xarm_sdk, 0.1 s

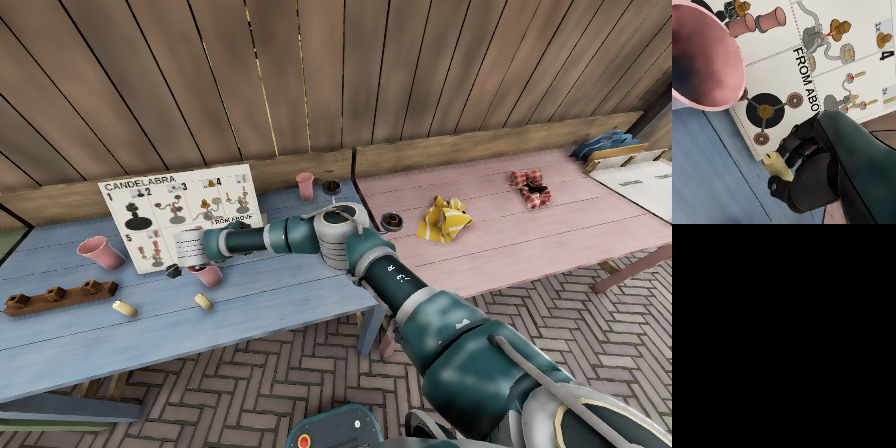R 602 143 101, 10 -47 -88, 98 21 0, 17, tips 16 33 124, 21 65 126, 4 64 125, -13 59 121, -28 61 110. Base. Camera 132 -19 662, 65 -17 -74, -25 -97 0
arm.set_servo_cartesian([601.6, 142.6, 100.5, 179.9, 28.8, 102.2])
arm.set_gripper_position(151)
arm.move_thumb(15.7, 32.6, 123.7)
arm.move_index(21.3, 65.1, 125.6)
arm.move_middle(3.8, 64.1, 125.2)
arm.move_ring(-12.6, 59.0, 121.5)
arm.move_little(-27.6, 61.3, 109.5)
base.move(0.0, 0.0, 0.0)

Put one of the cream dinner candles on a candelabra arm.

arm.set_servo_cartesian([592.5, 120.9, 139.7, 180.1, 20.0, 102.2])
arm.set_gripper_position(23)
arm.move_thumb(15.9, 40.0, 121.8)
arm.move_index(20.7, 58.8, 123.9)
arm.move_middle(3.9, 61.7, 124.5)
arm.move_little(-27.5, 61.5, 109.5)
base.move(0.1, 0.1, 0.0)
